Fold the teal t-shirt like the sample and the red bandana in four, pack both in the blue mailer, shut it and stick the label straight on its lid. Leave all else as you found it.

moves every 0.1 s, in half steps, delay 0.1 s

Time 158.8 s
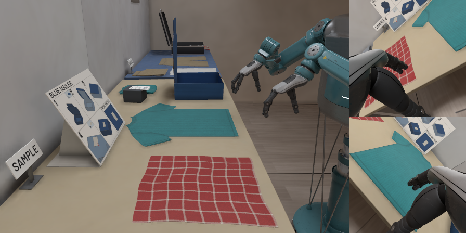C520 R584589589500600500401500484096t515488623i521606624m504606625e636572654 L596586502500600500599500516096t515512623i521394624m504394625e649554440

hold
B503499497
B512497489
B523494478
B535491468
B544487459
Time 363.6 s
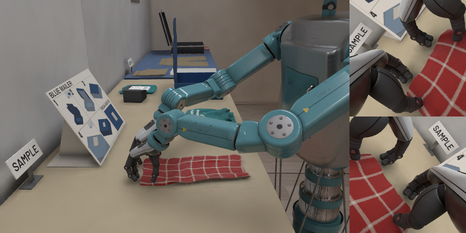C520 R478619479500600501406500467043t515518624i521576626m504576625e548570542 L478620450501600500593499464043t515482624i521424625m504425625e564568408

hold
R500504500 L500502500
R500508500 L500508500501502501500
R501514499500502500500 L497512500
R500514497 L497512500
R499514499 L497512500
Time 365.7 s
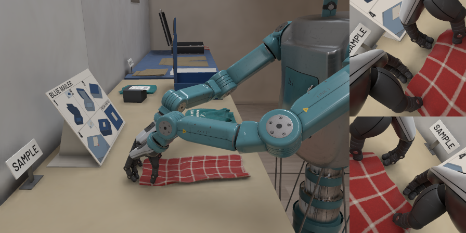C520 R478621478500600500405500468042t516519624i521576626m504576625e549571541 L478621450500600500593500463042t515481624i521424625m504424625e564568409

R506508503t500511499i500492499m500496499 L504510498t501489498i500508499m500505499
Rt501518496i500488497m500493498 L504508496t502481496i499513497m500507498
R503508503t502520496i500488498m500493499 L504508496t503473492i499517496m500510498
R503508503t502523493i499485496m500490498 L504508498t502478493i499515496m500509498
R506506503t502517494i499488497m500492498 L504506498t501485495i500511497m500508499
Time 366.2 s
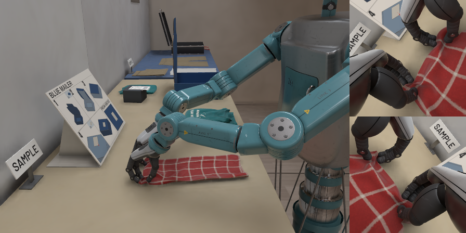C520 R479622478500600500405500468014t516537621i521563623m504568623e549572542 L478622450500600500593500463008t517459619i520440622m504433623e565569408

R506506503t501509497m500493499 L506506497t500495499i500506499
R504508504i500494499m500495500 Lt500496500m500504500
Rt500502500 L504508496t500498500i500506499
R504508504t500504500i500493499m500497500 L504510496t500496500i500507499m500504500
R506510503t500504500m500497500 L507510495t499498500
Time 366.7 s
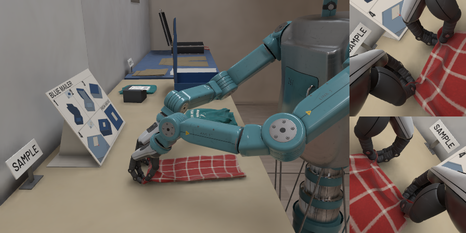C520 R480622479499600500405499468000t517544619i521559623m504560623e550572543 L479622450499600501593501464001t517456619i521441623m504439623e566570407

R506510503t501507498i500491497m501496499 Lt500492498i500510497m500505499
R506510505i500490497m501495499 L507512495m501506499
Rt501511495i500487495m501494498 Lt501486495i499514495m501507498
Rt501512495i499486495m500494498 Lt500486494m501508497
R503512503t501515493i499485494m500493497 L504510496t501484493i499516494m500508497
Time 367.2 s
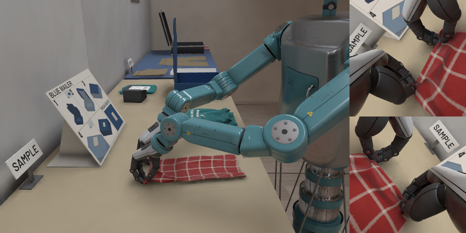C520 R481622479499600500405499468000t517545620i521559624m505559624e550573544 L480621450499600501593501463000t518455620i521441624m505440624e566570406

Ri499484494 Li500517493m500508496
Rt502516493 Lt501483492m500508497
R502510504m500492497 Li499518493
Lm500508497
Rt501517493i498483494
Rt501517492 Lt500482492m500509497
Ri498483493m501492496 Li498518492m501509496
Rt502518491i499482492m501491496 Lt500481491
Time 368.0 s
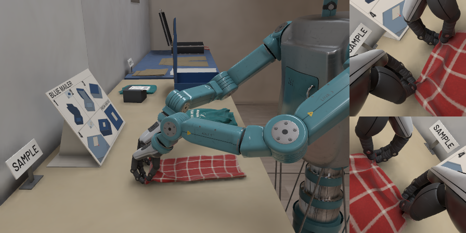C520 R481621479499600500405499468000t517545621i521558625m504558624e550573544 L480621449499600501593501463000t518456621i522442625m504443625e566570406

R502510504 Li498519492
hold
hold
L501510496
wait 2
R503506503 L504506496500498500500
R504498504501500501500 L504500496499498501500
R507488504502500504500 L507490495
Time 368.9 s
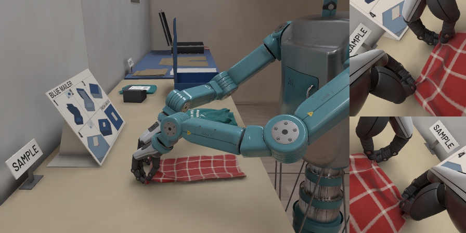C520 R481621479499600500405499468000t517545621i521558625m504558625e550573544 L480621450499600501593501464000t517455621i520442625m505443624e567571406

R507478504502500504500 L510480498499500504500
R511472502500500506500 L511472499499498507500
R514468502500500508500 L514468502500498508500
R517468502502498510500 L517468502500498508500
R520468502502498510500 L521470500499500510500
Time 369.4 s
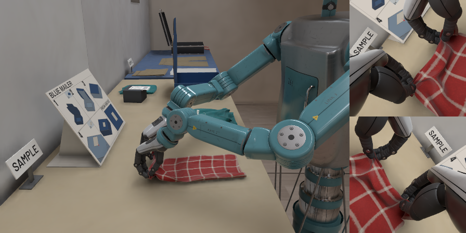C520 R483616480494600500405494468000t517545621i521558625m504558625e551573548 L483615449494600500593506465000t517455621i520442625m505444624e569572402

R523470502502498510500 L523470502501500511500
R524470503501498511500 L527470503501498511500i500520492
R527472503501500511500 L527472503501498511500
R527474503501500511500 L527474503501498511500t501481491m500507497
R527476503501498511500 L530476503502498510500m500508497
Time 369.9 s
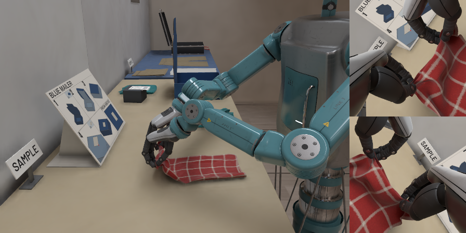C520 R489607480484599501407485467000t517545621i521558625m504558625e553575553 L489607450484599500593515466000t518456621i520442625m505445624e575575396

R529478504502498510500 L530478503501498511500t501480490
R529480504502498510500 L530480503501500511500i499520491
R530480503501498511500 L533482503501500511500t501479490
R530482503501498511500e506504517 L533482503501498511500m500507496
R531484504502498513500e505504515 L534484504501498511500
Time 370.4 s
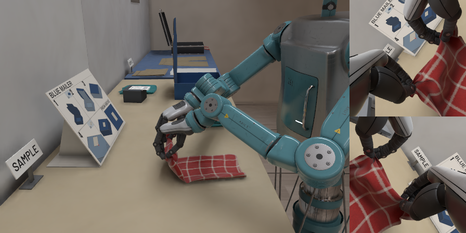C520 R496601481474596501410476465000t517545621i521558625m504558625e555577557 L496601451473596501591526467000t516456621i516442625m504446624e581578391

R531484504502498513500e509506514 L534484504501498511500
R534486504501498511500e510506512 L536484503501498511500
R531488504502498510500 L533488503502498510500
R529492504500500508500 L530492503500498508500
R521494503500500506500 L523494502499498507500
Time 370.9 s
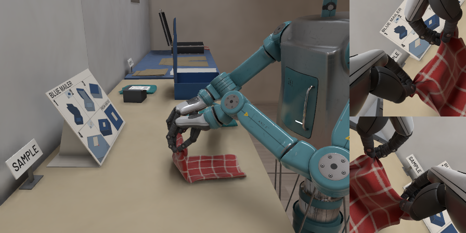C520 R504597482463593502413466463000t517545621i521558625m504558625e557578560 L505597452463593502588535469000t517455622i516442625m504446624e588582388

R514496502502500504500 L517496502
R507498501
L503500500500500500500
hold
hold
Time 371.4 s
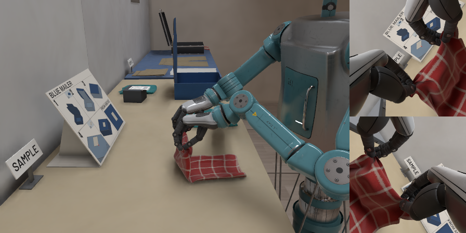C520 R508596482460592502415463463000t517545621i521558625m504558625e559579561 L509596452460592501587538470000t517455622i516442625m504446624e590583388

L499502499
R497500500 L496502499 B499500500
R496500499 L494500497 B498500500
R493500499 L491498498e494492495 B496500500
R489500498 L489500498 B494500499
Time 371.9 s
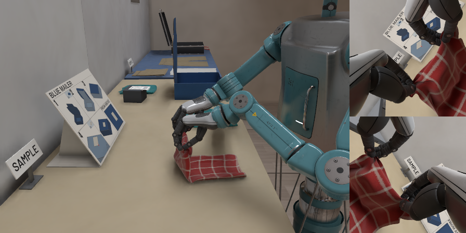C520 R508596482460592502415464463000t517545621i521558625m504558625e559579561 L509596452460592501587538470000t517455622i516442625m504446624e591583388

R484498497 L487500496 B492500499
R481498497 L483500495 B491500499
R479500497 L480500495 B490500499
R477500495499498501500 L477500495 B489500499
R476500494 L476500494 B488500499
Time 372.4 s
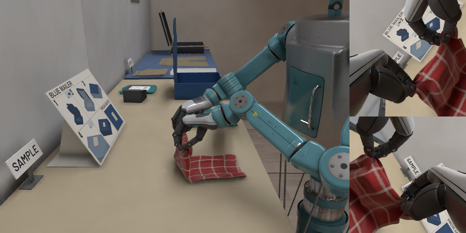C520 R508596482460592502415464463000t517545621i521558625m504558625e562578560 L509596452460592501587538470000t517455622i516442625m504446624e592582389

R473500494 L473498494 B487500499
R470500494 L471500493 B486500499
R469500493 L469500493500498500500 B485500499
R469500493 L469500493 B484500499
R469498493500498500500 L469500493 B483500498
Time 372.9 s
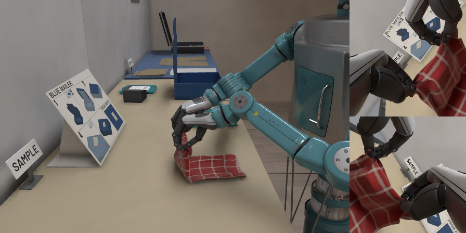C520 R507596482460592502415463463000t517545621i521558625m504558625e568576559 L508596452460592501587538470000t517455622i516442625m504446624e596580391

R467498494 L467498492 B483500498
R466498493e484486491 L467498492 B484500498
R466502493 L467500492 B484500499
R466500493 L467500492 B484500499
R470498494 L470500492499498501500 B485501499
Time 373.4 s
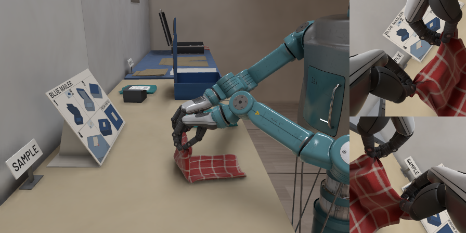C520 R507596482460592502415464463000t517545621i521558625m504558625e574574558 L508596452461592501587538470000t517455622i516442625m504446624e600578394

R470498494 L471500493 B485501499
R471502493500498500500 L471502493 B486500499
R473500494 L474500493 B487500498
R474500496 L476498494 B488500498
R477500495 L478500494 B489500499
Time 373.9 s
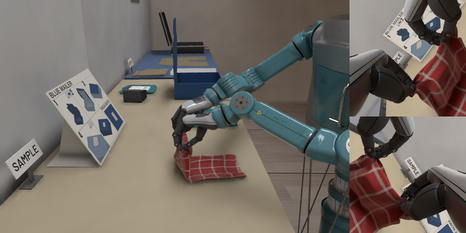C520 R507596482460592502415464462000t517545621i521558625m504558625e579571556 L509595452460592501587538470000t517455622i516442625m504446624e603575398

R481500497 L480500495 B490500500
R484500497 L483500495 B492500499
R486500498 L487500496 B494500499
R489500498 L489502498 B495500500
R493500499 B496500500
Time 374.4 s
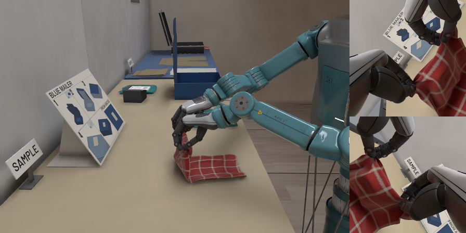C520 R507596482460592502415464462000t517545621i521558625m504558625e583570554 L508596452460592501587538469000t517455622i516442625m504446624e606574400

R497500500 L497500497500498500500
hold
hold
hold
hold
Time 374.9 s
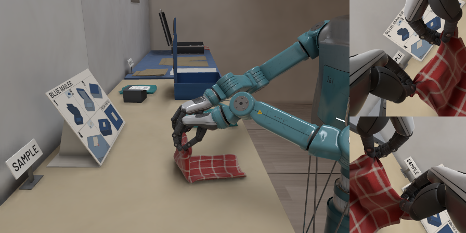C520 R507596482460592502415463462000t517545621i521558625m504558625e584570553 L508596452460592501587538470000t517455622i516442625m504446624e606573400

R507500501500500503500 L507500501500500503500
R513500501 L513500504
R521500503500500506500 L521500503500500506500
R529500504500500508500 L529500504500500508500
R534500504501500511500 L536500505501502511500
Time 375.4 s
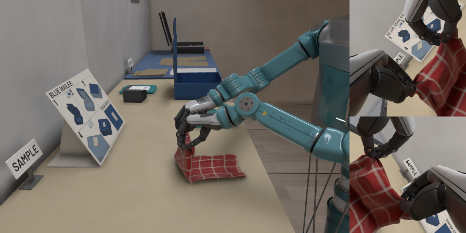C520 R511596482457590502416461463000t517545621i521558625m504558625e585571555 L512595452457590501586541470000t517455622i516442625m504446624e608575400

R537500504499500513500 L539500508499502513500
R540502507499500513500 L539502508501500514500
R538502505501500511500 L539502508502500513500
R537502504501500511500 L537502507501500511500
R537504504501500511500 L536504505501500511500
